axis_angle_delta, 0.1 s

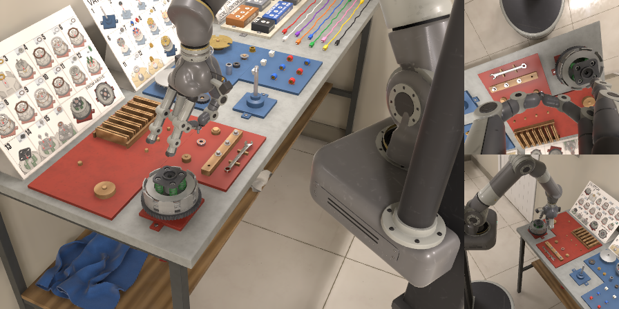R 501 180 164, 0 0 -100, -13 99 0, 3, tips 0 -15 158, 30 99 175, 0 11 160, -30 107 171. Base. Camera -366 689 862, 65 -45 -61, -57 -82 1

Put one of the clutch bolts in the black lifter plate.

position: -0.4 2.1 -0.5; rotation: 0.00 0.00 1.00 25.0; gripper: 0.0; thumb: 0.0 0.6 -0.3; index: 0.0 0.1 -0.1; middle: 0.0 -0.9 -0.5; ring: 0.0 0.0 0.0
base: 0.0 0.0 0.0
